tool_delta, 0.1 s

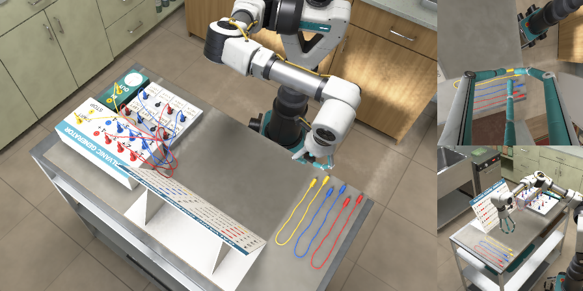R 283 977 591, 6 97 24, 96 -12 24, 22, tips 0 -17 200, 15 9 200, -15 9 200. Base. Camera 1157, 1 84 55, 100 -1 0

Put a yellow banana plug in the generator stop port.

R479524550496497517501t500499500i500500500m500500500 B500500500
